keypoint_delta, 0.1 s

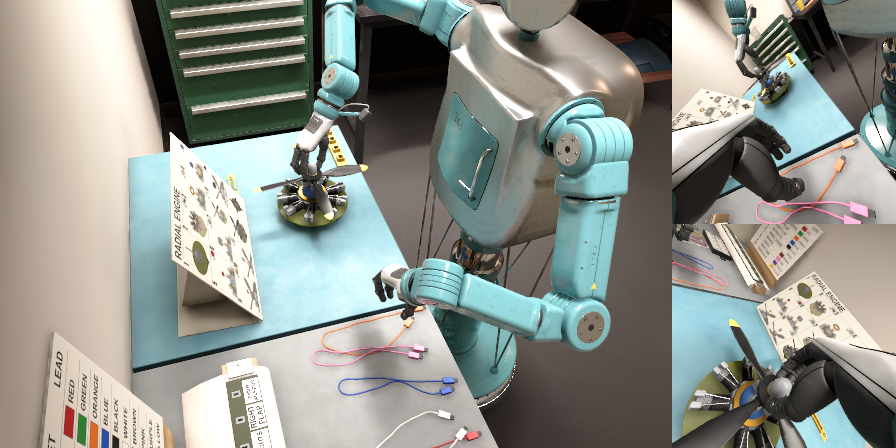R -46 820 980, -2 100 -1, -71 -2 -71, 29, tips 15 25 125, 21 68 125, 4 69 125. L 135 849 593, 0 100 0, 53 0 -85, 40, tips 15 -19 124, 21 -74 126, 4 -74 125. Base. Camera 962, 1 72 69, 100 -2 0

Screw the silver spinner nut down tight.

R498498501490501501513500494t500500500i500499500m500500500 L500500500t500500500i500500500m500500500 B500500500
